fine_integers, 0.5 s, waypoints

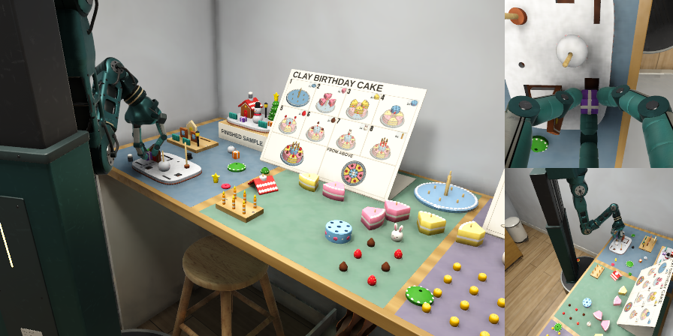R 353 2 63, 1 -1 -100, -50 86 -1, 17, tips 0 -17 153, 16 9 153, -14 8 152. Base. Camera -646 -533 498, 89 20 -41, 22 -98 0
35316,236,6319,-8148,30206,-138,1722,0,-1664,15289,1597,922,15273,-1355,782,15218,0,0,0

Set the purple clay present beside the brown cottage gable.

34993,223,4947,-8122,30379,-29,275,0,-1092,15065,911,530,14952,-1044,576,15083,-6,0,3
